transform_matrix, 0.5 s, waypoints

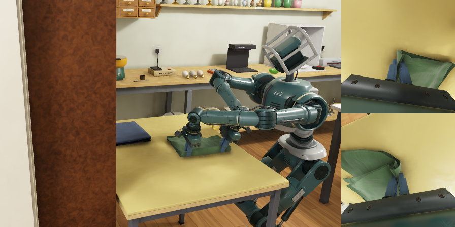R 402 80 823, 24 -22 -94, -12 96 -26, 8. L 586 96 822, 4 -25 -97, 12 -96 25, 9. Base. Camera 1140 1619 1554, -27 -91 -32, -96 27 5
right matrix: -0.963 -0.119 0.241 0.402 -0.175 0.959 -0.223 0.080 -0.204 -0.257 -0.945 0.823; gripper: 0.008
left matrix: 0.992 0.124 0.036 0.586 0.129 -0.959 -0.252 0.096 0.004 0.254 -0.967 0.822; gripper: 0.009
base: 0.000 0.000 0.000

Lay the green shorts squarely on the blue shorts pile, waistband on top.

right matrix: -0.964 -0.120 0.238 0.402 -0.179 0.954 -0.241 0.078 -0.198 -0.274 -0.941 0.832; gripper: 0.004
left matrix: 0.991 0.128 0.036 0.586 0.133 -0.955 -0.265 0.095 0.001 0.268 -0.964 0.830; gripper: 0.005
